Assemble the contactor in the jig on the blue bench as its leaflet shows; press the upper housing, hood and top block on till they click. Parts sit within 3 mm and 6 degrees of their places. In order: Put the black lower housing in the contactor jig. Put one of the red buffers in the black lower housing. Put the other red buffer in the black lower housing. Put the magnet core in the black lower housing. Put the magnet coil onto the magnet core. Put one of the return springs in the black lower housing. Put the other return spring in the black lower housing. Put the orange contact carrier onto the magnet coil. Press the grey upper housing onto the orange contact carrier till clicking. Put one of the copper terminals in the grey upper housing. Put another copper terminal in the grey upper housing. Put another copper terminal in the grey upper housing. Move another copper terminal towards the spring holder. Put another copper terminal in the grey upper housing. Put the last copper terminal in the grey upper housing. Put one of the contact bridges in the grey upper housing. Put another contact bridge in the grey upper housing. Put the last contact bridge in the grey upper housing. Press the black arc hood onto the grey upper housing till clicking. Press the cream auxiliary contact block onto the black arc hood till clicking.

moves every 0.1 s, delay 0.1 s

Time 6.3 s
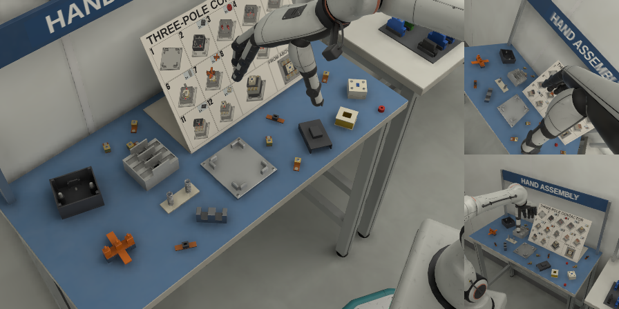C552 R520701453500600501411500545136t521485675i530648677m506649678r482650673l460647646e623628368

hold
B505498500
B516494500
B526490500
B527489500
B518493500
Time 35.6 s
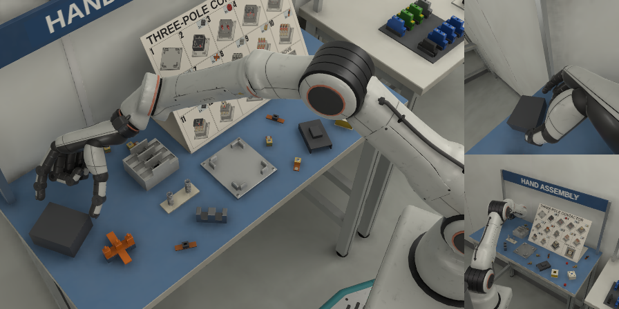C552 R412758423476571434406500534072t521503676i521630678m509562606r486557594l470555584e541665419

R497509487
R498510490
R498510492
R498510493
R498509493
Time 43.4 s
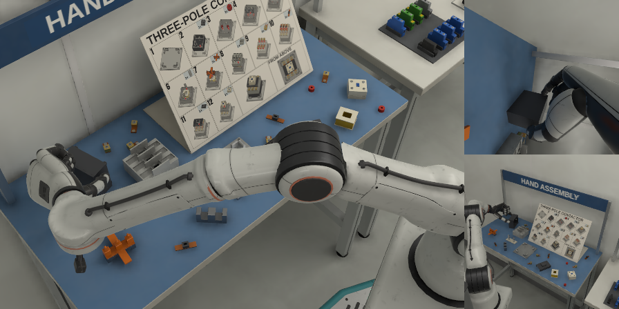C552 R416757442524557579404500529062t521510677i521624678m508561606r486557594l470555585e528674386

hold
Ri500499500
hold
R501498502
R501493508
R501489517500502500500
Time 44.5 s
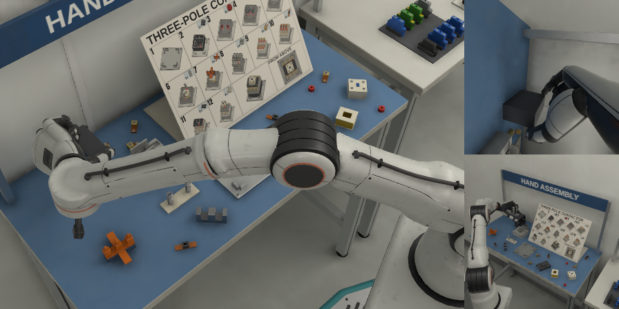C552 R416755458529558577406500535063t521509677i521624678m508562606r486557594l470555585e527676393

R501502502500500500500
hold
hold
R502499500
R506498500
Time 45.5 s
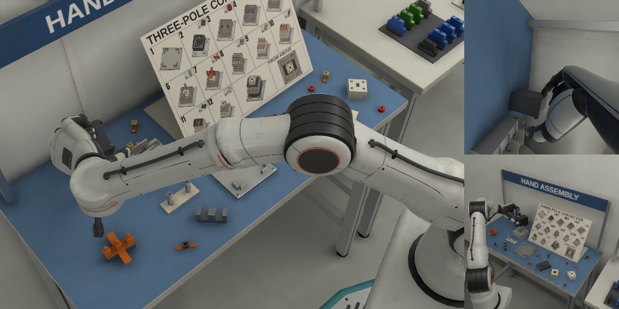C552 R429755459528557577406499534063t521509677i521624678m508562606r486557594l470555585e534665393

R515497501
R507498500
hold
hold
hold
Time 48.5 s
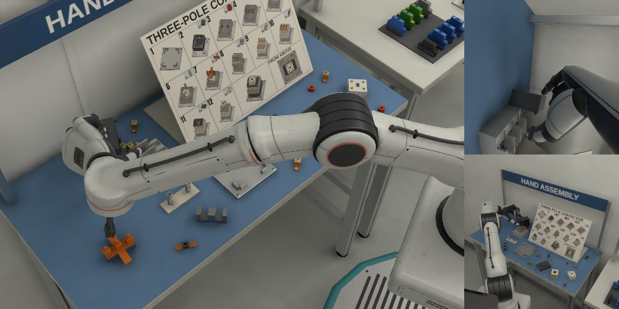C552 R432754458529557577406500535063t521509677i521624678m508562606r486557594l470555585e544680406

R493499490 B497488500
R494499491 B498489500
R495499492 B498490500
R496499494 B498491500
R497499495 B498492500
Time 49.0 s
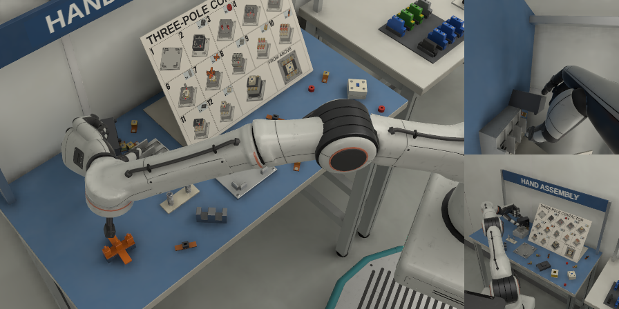C552 R432754458529558576406500535063t521509677i521624678m508562606r486557594l470555585e545687408

R497498496 B499494500
R498500497 B499495500
R499499498
B500498500
R501498499
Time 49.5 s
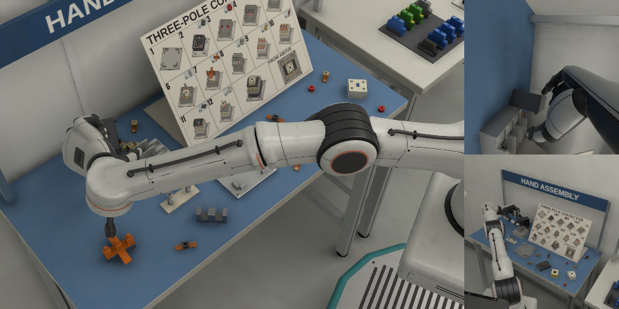C552 R432754458529558577406500535063t521509677i521624678m508562606r486557594l470555585e546691410

R501499500
hold
hold
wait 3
R501498500e500505500
Re501507500
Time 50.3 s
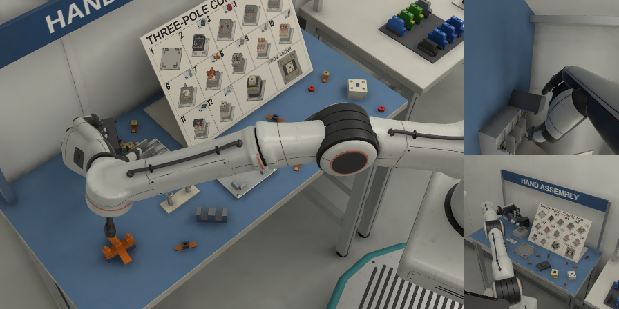C552 R431754458529557577406500535063t521509677i521624678m508562606r486557594l470555585e546691410

R502498500e501508500
R502497501e501509500
Re501512500
Re501514500
Re501516500
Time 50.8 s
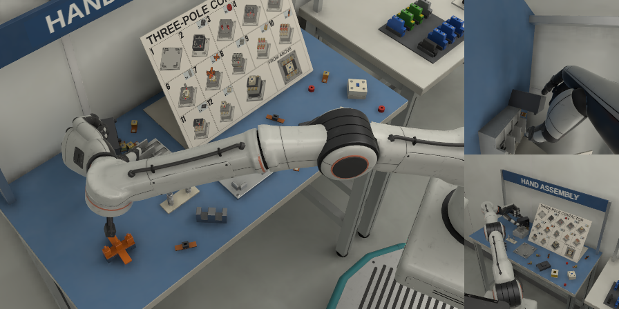C552 R431754458529557577406500535063t521509677i521624678m508562606r486557594l470555585e547695410

Re501516500
Re501517500
R501498500e501519500
Re500520500
Re500519500
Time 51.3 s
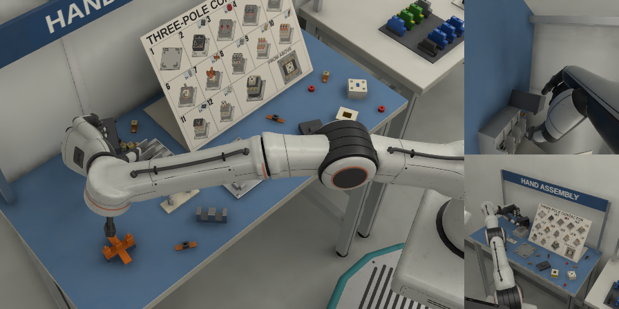C552 R431754458529558577406500535063t521509677i521624678m508562606r486557594l470555585e548703410

Re500519500
Re500520500
Re499522500
Re499521500
R502500501e499518500
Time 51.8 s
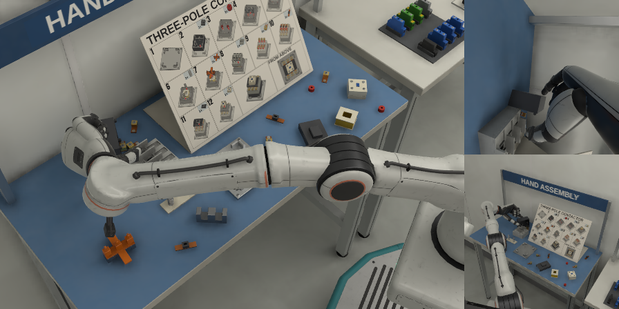C552 R431754458529558577406500535063t521509677i521624678m508562606r486557594l470555585e549712410

Re499516500
hold
Re498510500
hold
hold
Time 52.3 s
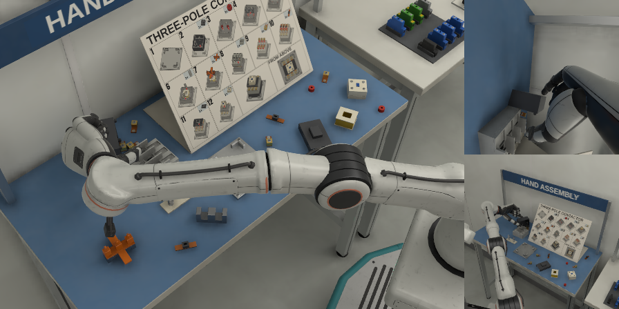C552 R431754459529558577406500535063t521509677i521624678m508562606r486557594l470555585e548719410

hold
hold
hold
R501496502499496500500t500494500i500506500
R500493504498491501500
R500492507497487502500
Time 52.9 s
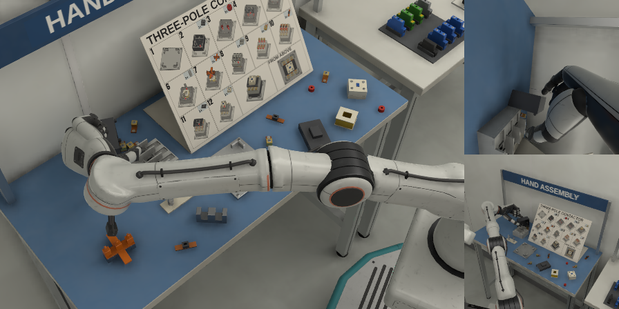C552 R431753459526558578405501531067t521506677i521627678m508562606r486557594l470555585e549717411

R500496508496483501500
R500497510494481501500
R500497511493477501500
R500497513492474501500
R500497513493477501500
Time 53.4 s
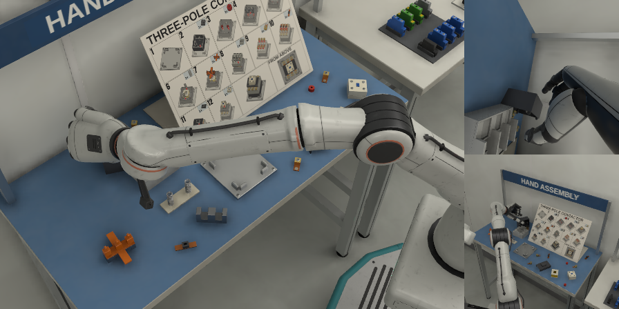C552 R428752464498563577400502496072t521503677i521630678m508562606r486557594l470555585e563693417

R499497512494481501500
R499499510494483500500
R500498510494485500500
R500498509495487500500
R500498508496488499500
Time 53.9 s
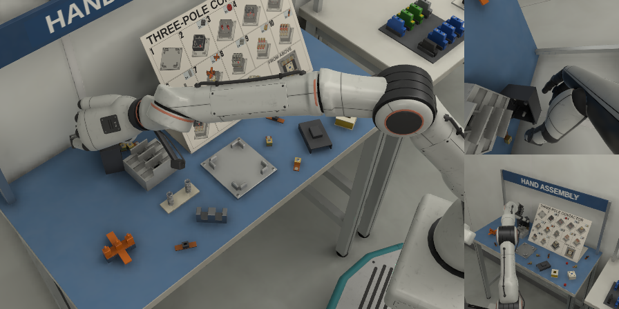C552 R426752468474570567407501464072t521503677i521630678m508562606r486557594l470555585e573684426

R499499508497488499500
R499499509497488499500
R499501509496488499500
R499501510496487499500
R498501510496486499500
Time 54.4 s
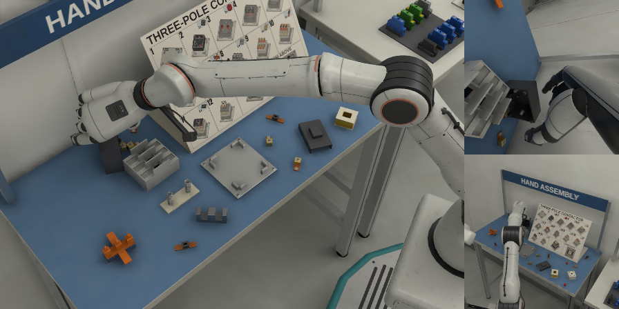C552 R425752472463574557417501444072t521503677i521630678m508562606r486557594l470555585e573685432

R498502509496487499500
R499507507497490499500
R499509504498494500500
R500507501499497500500
hold
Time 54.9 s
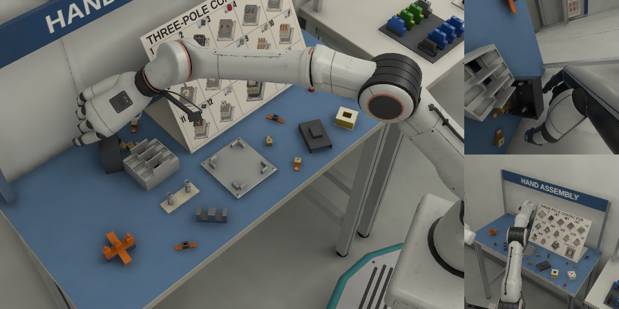C552 R423756474455576546429500430072t521503677i521630678m508562606r486557594l470555585e570689438

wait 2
R501499501
R502498500t500497500i500503500
R508496494t500496500i500504500
R514493487499501500500
R516488481496507497500
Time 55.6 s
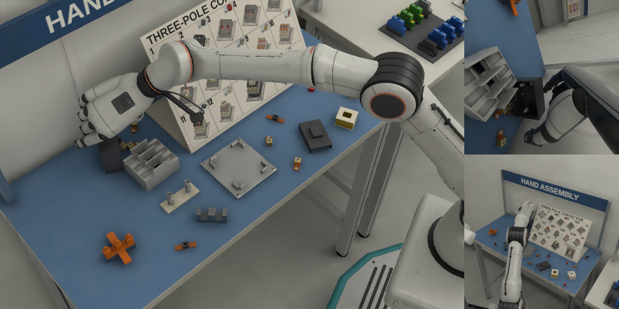C552 R425756473455577546429500430076t521500677i521633678m508562606r486557594l470555585e571688438

R516484479493514494500
R514482480491518492500
R509482486489521492500
R505483491488523492500
R503484493486525493500
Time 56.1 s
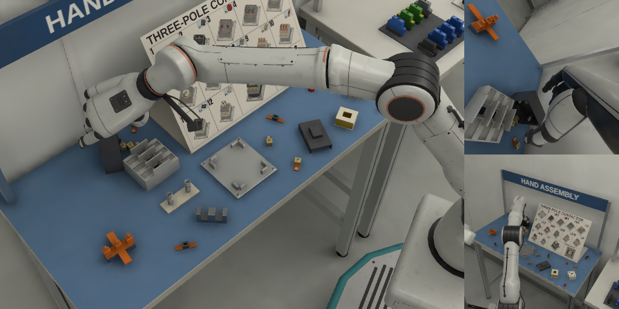C552 R432748463477588542411499454077t521499677i521634678m508562606r486557594l470555585e575683432

R502484494484527495500
R501483497483528496500
R500484498483528498500
R500484500483528500500
R500485501483527501500
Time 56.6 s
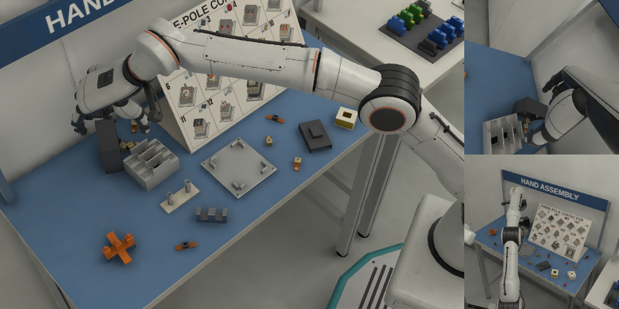C552 R434741460500599517400499504077t521499677i521634678m508562606r486557594l470555585e568689431

R499485503483527503500
R499486504484527505500
R499486505485527507500
R498486506486527509500
R498486507487527511500
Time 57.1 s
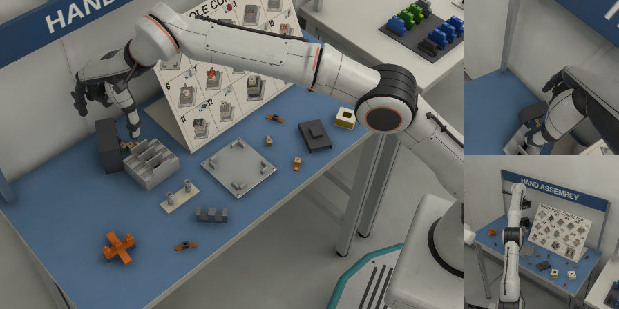C552 R432733460491599486415500553077t521499677i521634678m508562606r486557594l470555585e568690433

R497487507488527512500
R497490507489527513500
R497495506490526514500
R497502504493524514500
R497509502495522513500
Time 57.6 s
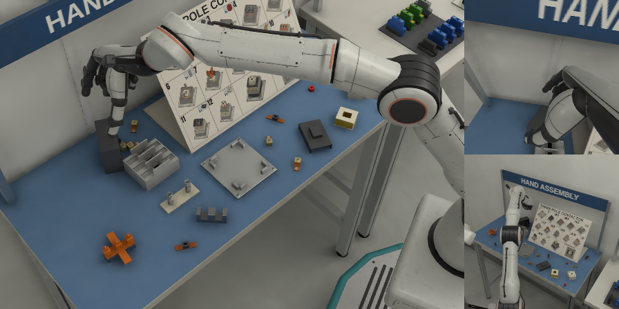C552 R428728463458588477452500588077t521499677i521634678m508562606r486557594l470555585e575682430

R498521501496518510500
R499534501498511506500
R500538500500506503500
R501529500
R502515500500500501500
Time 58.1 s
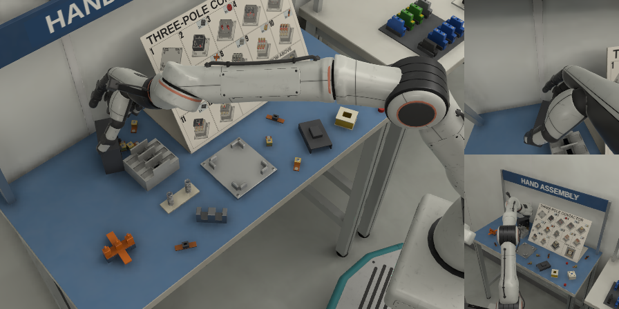C552 R426743464442580484473500596077t521499677i521634678m508562606r486557594l470555585e577680427

R502506501
hold
hold
hold
R502505501
R504512503
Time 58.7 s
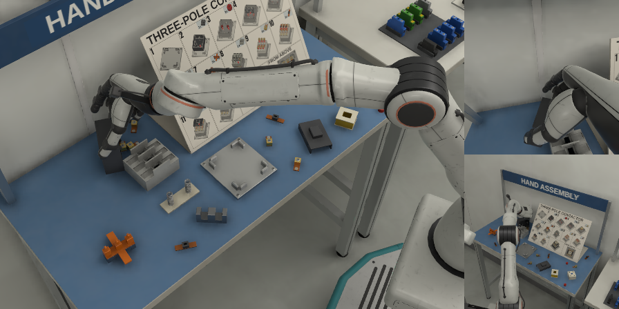C552 R426746464442580484473500596077t521499677i521634678m508562606r486557594l470555585e577681427

R505519505
R506522506
R505521505
R504518503
R504515502
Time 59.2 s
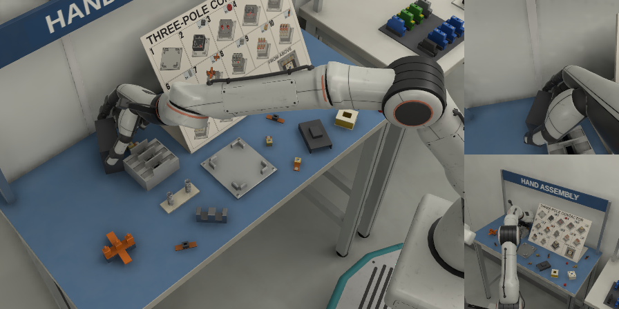C552 R428758466442580484473500596077t521499677i521634678m508562606r486557594l470555585e576681428

R503511502
R503506501
hold
hold
hold
Rt500502500i500497500
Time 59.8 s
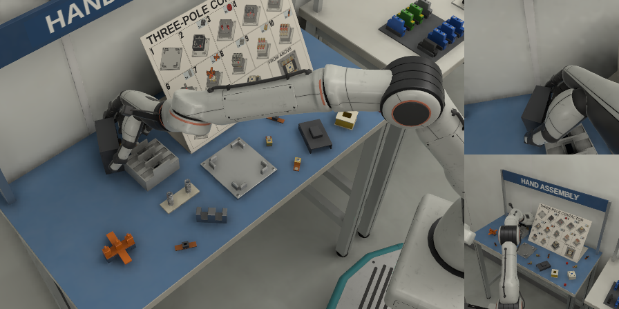C552 R429761467442580484473500596077t521499677i521634678m508562606r486557594l470555585e576682428

Rt500504500i500495500
R501499501t500504500i500495500
Rt500504500i500495500
Rt500504500i500495500
Rt500504500i500495500
Rt500504500i500495500
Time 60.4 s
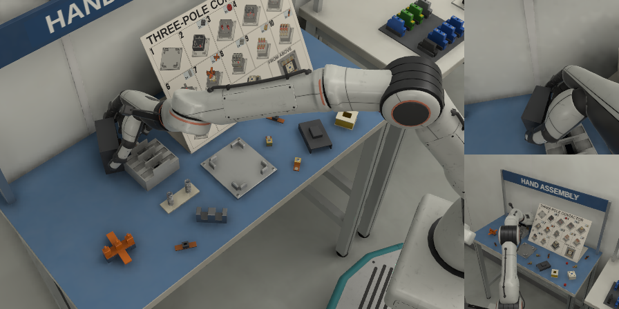C552 R429761467442580484473500596068t522504677i521626678m508562606r486557594l470555585e576682428

Rt500504500i500495500
Rt500504500i500501500
Rt500499500i500499500
Rt500509500i500489500m500500498r500500498l500500498
Rt500520499i501478499m501499495r500500496l501500496
Rt501529498i502471498r500500496
